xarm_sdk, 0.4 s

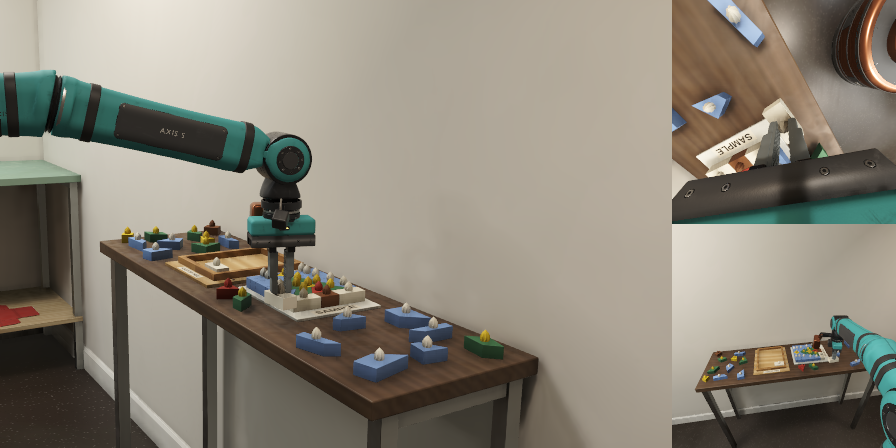R 698 16 71, 0 -1 -100, -100 9 0, 13. Camera 312 -1240 437, 35 92 -19, 93 -36 3
arm.set_servo_cartesian([697.9, 16.3, 71.5, -179.9, -0.3, -94.9])
arm.set_gripper_position(100)

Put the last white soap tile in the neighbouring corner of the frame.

arm.set_servo_cartesian([681.9, 131.7, 102.5, -180.0, 0.1, -95.6])
arm.set_gripper_position(54)
